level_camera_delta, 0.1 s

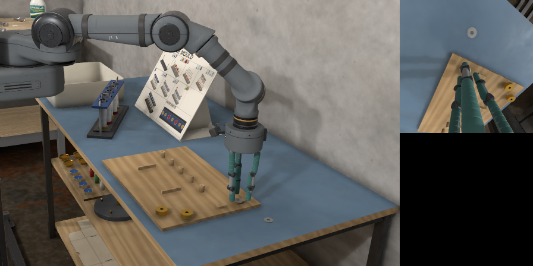R 140 652 1227, 0 100 0, 17 0 -99, 35. Base. Camera 693, 2 37 93, 100 -5 0

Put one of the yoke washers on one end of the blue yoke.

R500509499500500499500 B500500500
